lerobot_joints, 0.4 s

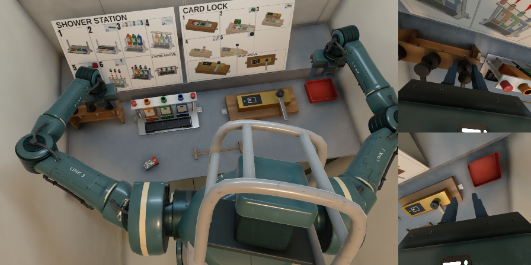R joints 84 44 -83 61 -95 90 17, 581 -357 190, 1 0 -100, 0 -100 0, 34. L joints 99 65 -118 81 -82 70 23, 479 453 124, 1 -1 -100, 16 -99 1, 31. Torso joints 443. Base. Camera 8 100 1089, 35 0 -94, 0 -100 0
{"right_j1.pos": 84.3, "right_j2.pos": 43.6, "right_j3.pos": -83.0, "right_j4.pos": 61.4, "right_j5.pos": -95.2, "right_j6.pos": 90.4, "right_j7.pos": 17.4, "right_grip.pos": 31, "left_j1.pos": 98.6, "left_j2.pos": 64.8, "left_j3.pos": -118.4, "left_j4.pos": 80.6, "left_j5.pos": -82.4, "left_j6.pos": 69.9, "left_j7.pos": 22.8, "left_grip.pos": 28, "t1.pos": 442.6, "forward.pos": 0.0, "left.pos": 0.0, "turn_left.pos": 0.0}

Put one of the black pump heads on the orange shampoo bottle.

{"right_j1.pos": 84.3, "right_j2.pos": 43.5, "right_j3.pos": -83.0, "right_j4.pos": 61.4, "right_j5.pos": -95.2, "right_j6.pos": 90.4, "right_j7.pos": 17.3, "right_grip.pos": 31, "left_j1.pos": 103.8, "left_j2.pos": 66.4, "left_j3.pos": -116.1, "left_j4.pos": 82.5, "left_j5.pos": -82.4, "left_j6.pos": 77.0, "left_j7.pos": 23.1, "left_grip.pos": 13, "t1.pos": 442.6, "forward.pos": 0.1, "left.pos": 0.0, "turn_left.pos": 0.0}
